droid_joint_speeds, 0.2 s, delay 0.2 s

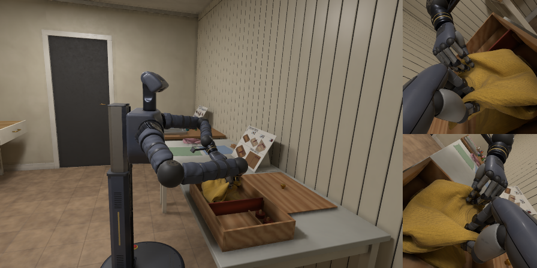R joints 53 71 -60 103 130 -62 -87, 457 -240 123, 17 32 -93, -14 94 30, 2, tips 13 29 123, 21 46 124, 4 48 126, -12 47 122, -28 49 109. L joints 85 22 -101 116 37 -37 40, 435 -127 124, 28 -24 -93, -21 93 -30, 3, tips 15 -34 125, 21 -53 126, 2 -50 126, -13 -47 122, -28 -49 109. Torso joints 661. Base. Camera 180 -1316 605, 12 97 -21, 99 -11 4

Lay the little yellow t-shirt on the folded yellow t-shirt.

[0.04, -0.19, -0.06, -0.17, -0.17, -0.08, 0.07, 1.00, 0.000, 0.000, 0.000, 0.000, 0.000, 0.000, 0.000, 0.000, 0.000, 0.000, 0.000, 0.000, 0.000, 0.000, 0.000, 0.07, -0.05, -0.15, -0.22, 0.27, 0.20, -0.18, 1.00, 0.000, 0.000, 0.000, 0.000, 0.000, 0.000, 0.000, 0.000, 0.000, 0.000, 0.000, 0.000, 0.000, 0.000, 0.000, 0.000, 0.000, 0.000, 0.00]
